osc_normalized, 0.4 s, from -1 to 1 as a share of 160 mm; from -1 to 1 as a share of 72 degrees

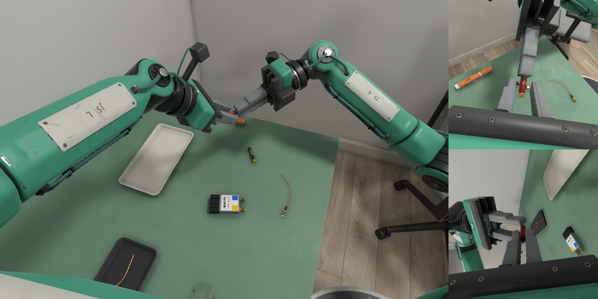R 573 242 944, -26 94 -24, 15 -20 -97, 9. L 563 274 944, 20 -70 -69, -96 -27 -2, 24. Camera 130 360 1392, 60 -10 -79, -22 -97 -4

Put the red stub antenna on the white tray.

[0.000, 0.000, 0.000, 0.000, 0.000, 0.000, 1.00, 0.002, 0.001, -0.002, 0.000, 0.000, 0.000, 1.00]
